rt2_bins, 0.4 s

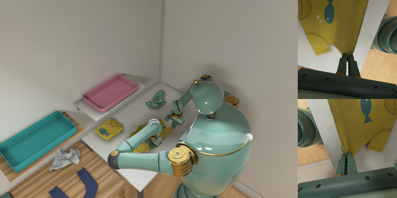R 346 -140 915, 9 0 -100, 100 0 9, 4. L 350 94 916, 10 -1 -100, -100 0 -10, 7. Base. Camera -197 766 2106, 48 -56 -67, -75 -66 1

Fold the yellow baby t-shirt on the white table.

0 130 128 162 128 128 128 251 130 128 162 128 128 128 237 128 128 128
